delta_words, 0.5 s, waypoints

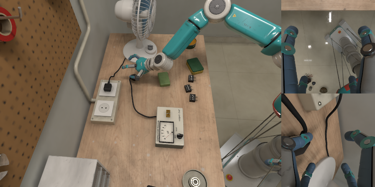R -84 735 647, -73 57 37, -3 -57 82, 78, tips 0 -45 123, 47 0 123, 0 47 123, -46 0 123. L 382 556 69, 0 100 0, -64 0 77, 126, tips 0 73 123, 73 0 123, 0 -73 123, -73 0 123. Camera 814, -4 83 55, 100 4 0

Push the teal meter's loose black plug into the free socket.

R left 7 down 7 near 8 ccw 1 open 3t500497500i500500500m500500500r500500500 L left 1
